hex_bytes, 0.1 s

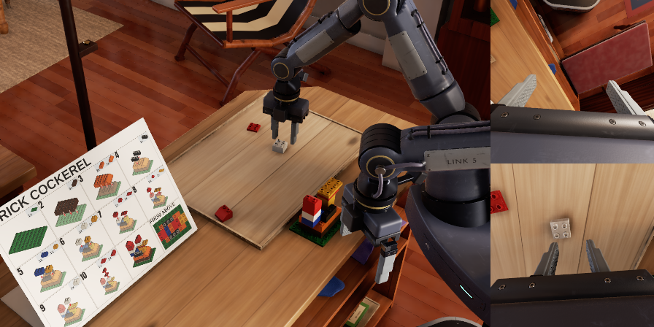R 114 1014 1347, 1 100 -1, 90 -1 -45, 43. L 214 816 751, 0 100 0, 38 0 -92, 110. Base. Camera 1084, 1 64 77, 100 -1 0

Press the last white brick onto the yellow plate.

83F7BB85B8037EF7D59CF800800800800800800000800800800
